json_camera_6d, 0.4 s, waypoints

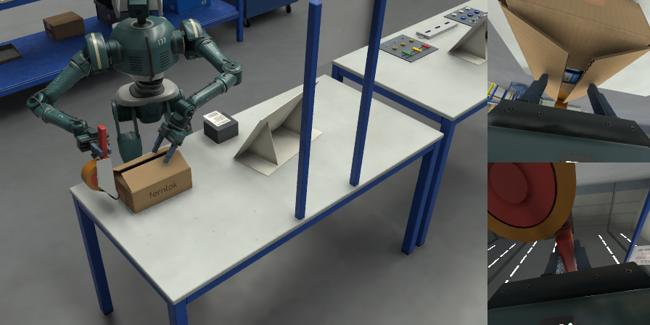R -503 -39 2035, 61 43 -67, 79 -25 56, 22. L -329 -30 2225, -48 86 19, 61 48 -64, 76. Base. Camera 1468, -1 -80 -60
{"right": {"position": [-0.503, -0.039, 2.035], "rotation": [-0.072, 0.870, 0.489, 0.788, -0.251, 0.562], "gripper": 0.022}, "left": {"position": [-0.329, -0.030, 2.225], "rotation": [0.636, 0.191, 0.748, 0.605, 0.478, -0.636], "gripper": 0.076}, "base": [0.000, 0.000, 0.000]}

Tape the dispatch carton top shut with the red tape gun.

{"right": {"position": [-0.492, -0.032, 2.049], "rotation": [-0.075, 0.871, 0.486, 0.787, -0.247, 0.565], "gripper": 0.001}, "left": {"position": [-0.328, -0.007, 2.244], "rotation": [0.642, 0.179, 0.745, 0.603, 0.482, -0.636], "gripper": 0.065}, "base": [0.000, 0.000, 0.000]}
